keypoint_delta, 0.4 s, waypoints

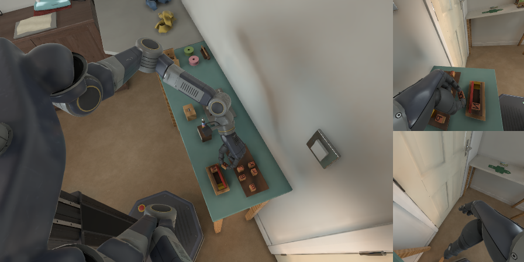R 94 616 -77, 30 87 38, 49 20 -85, 96, tips 15 -12 123, 21 106 124, 4 106 125, -13 107 122, -28 104 102. L 52 773 299, -30 92 -26, -78 -7 62, 8, tips 15 -30 124, 17 -62 126, 7 -44 63, -10 -42 56, -22 -41 51. Base. Camera 855, -7 86 50, 100 8 0

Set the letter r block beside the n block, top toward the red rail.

R500500500 L492501456490499560458500556t502484495i502518494m500500500r500499499l501501500 B500500500
